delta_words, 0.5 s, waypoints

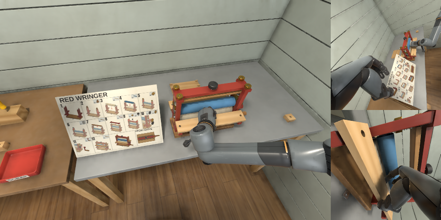R 215 598 430, 62 72 31, -17 -26 95, 32, tips 15 14 124, 26 79 125, 6 45 64, -14 43 57. L -351 164 248, 0 100 1, -57 1 -82, 37, tips 17 -20 124, 26 -74 125, 6 -74 125, -13 -40 67. Base. Head 0 50. Camera 731, 0 77 64, 100 0 0

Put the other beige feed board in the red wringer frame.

R down 4 away 2 tipnear 4 close 15t505529494i498470492m500500500r500500500 L right 1 near 1 open 1t501500500i500500500m500500500r500500500 B500500500
